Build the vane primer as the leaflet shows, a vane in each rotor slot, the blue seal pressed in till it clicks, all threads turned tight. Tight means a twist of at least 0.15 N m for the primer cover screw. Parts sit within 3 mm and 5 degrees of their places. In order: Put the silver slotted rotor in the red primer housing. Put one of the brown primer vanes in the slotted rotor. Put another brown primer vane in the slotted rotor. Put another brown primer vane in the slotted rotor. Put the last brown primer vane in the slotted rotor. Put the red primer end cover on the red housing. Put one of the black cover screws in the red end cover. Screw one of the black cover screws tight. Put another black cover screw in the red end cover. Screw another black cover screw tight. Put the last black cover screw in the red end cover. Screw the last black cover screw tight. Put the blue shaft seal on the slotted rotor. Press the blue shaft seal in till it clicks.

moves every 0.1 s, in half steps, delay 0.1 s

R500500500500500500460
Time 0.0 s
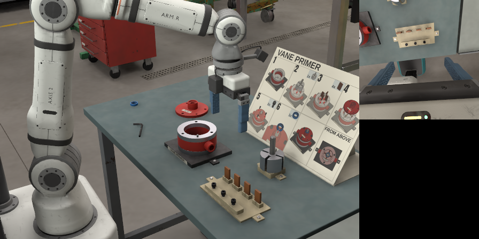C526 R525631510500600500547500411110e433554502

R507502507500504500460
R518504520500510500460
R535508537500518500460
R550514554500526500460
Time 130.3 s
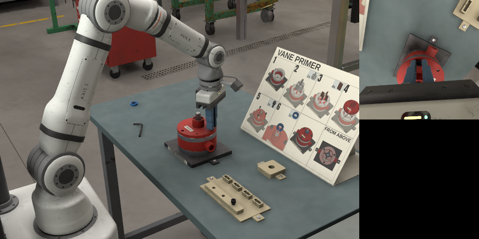C526 R518670577500600500435500424012e454564528

R500500500501614498500
R500500500501614498500
R500500500500614500500
R500500500500614500500
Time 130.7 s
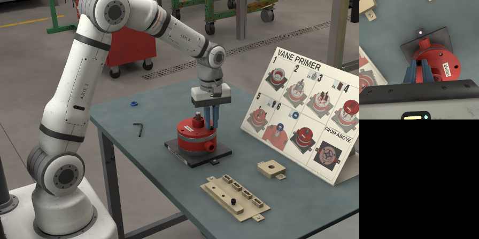C526 R518670577500600500400500498012e454564528

R500500500500614500500
R500500500500588500500
R500500500500544500500
hold
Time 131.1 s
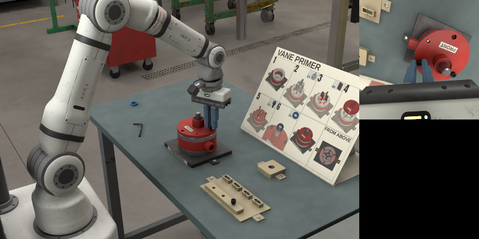C526 R518670577500600500422500563012e454564528

hold
R500500500500500500510
R500500500500500500507
hold
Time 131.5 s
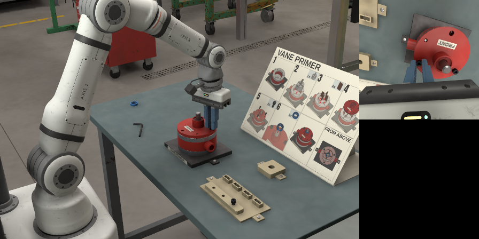C526 R518670577500600500423500564018e454564528

R500500500
R500500500500492500500
R500500500500454500500
R500500500500414500500
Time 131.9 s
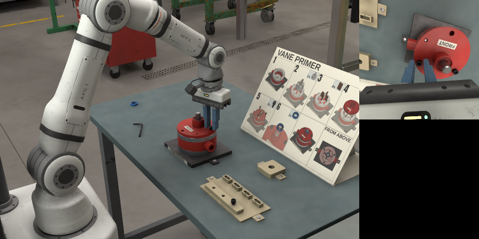C526 R518670577500600500420500559019e454564528

R500500500500392500500
R500500500500388500500
R500500500500388500500
R500498500500388500500
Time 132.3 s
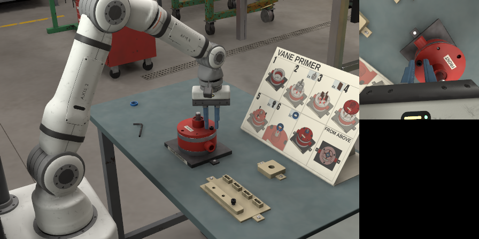C526 R518670577500600500401500486019e454564528

R500498500500388500500
R500500500500388500500
R500500500499388502500
R500500500499388502500
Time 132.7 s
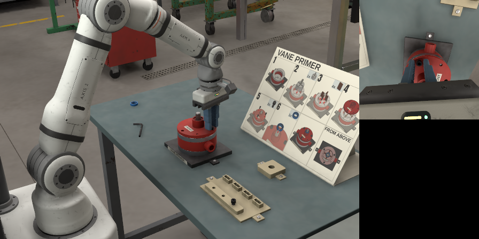C526 R518670577501600500443500418019e454564528

R500500500500390500500
R498500499500390500500
R498498499499388502500
R500498500499388502500
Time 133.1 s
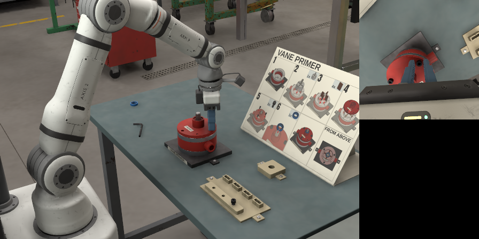C526 R518670577501600500520500402019e454564528

R500500500500388500500
R501500498500388500500
R500500500500388500500
R500500500499388502500
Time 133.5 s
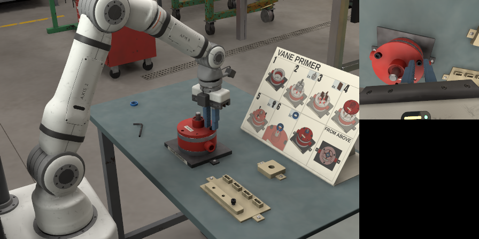C526 R518670577501600500586499448019e454564528

R500500500499388502500
R500500500500388500500
R500500500500388500500
R498498499500388500500
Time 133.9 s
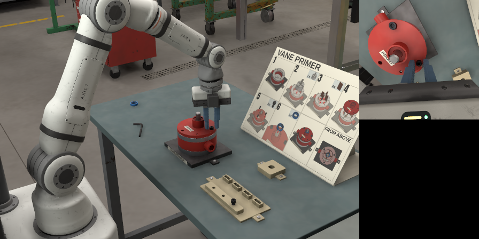C526 R518670577501600500596500528019e454564528

R500498500500390500500
R500500500500390500500
R500500500499388502500
R500500500499388502500
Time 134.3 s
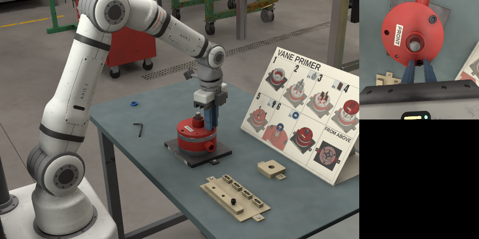C526 R518670577501600500546500589019e454564528

R500500500500388500500
R498500499502396501500
R498498499500434500500
R500498500500474500500
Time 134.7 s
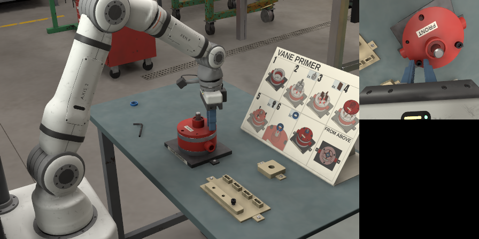C526 R518670577500600500472500596019e454564528

R500500500
R500500500500500500481
R500500500500502500500
hold
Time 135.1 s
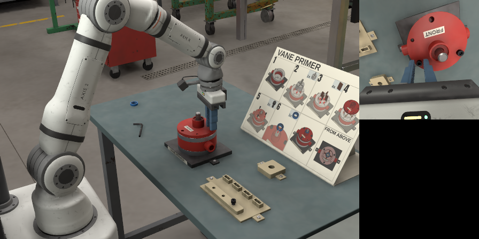C526 R518670577500600500467500594012e454564528

hold
R500500500500508500500
R500500500500546500500
R500500500500586500500
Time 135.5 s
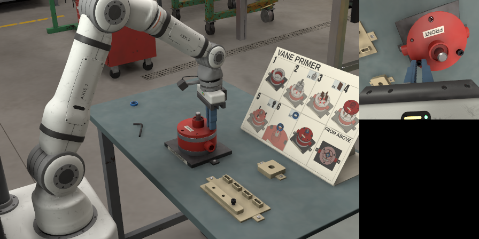C526 R518670577500600500473500596010e454564528

R500500500500606500500
R500500500501610498500
R500500500501610498500
R500500500500610500500
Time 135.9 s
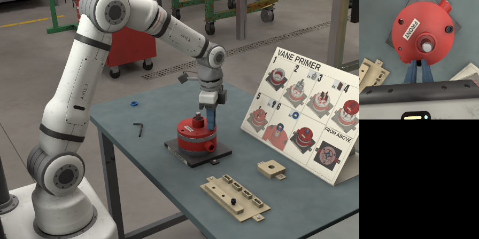C526 R518670577501600500547500588010e454563528

R500500500500612500500
R500500500500612500500
R501500498500610500500
R500500500500610500500
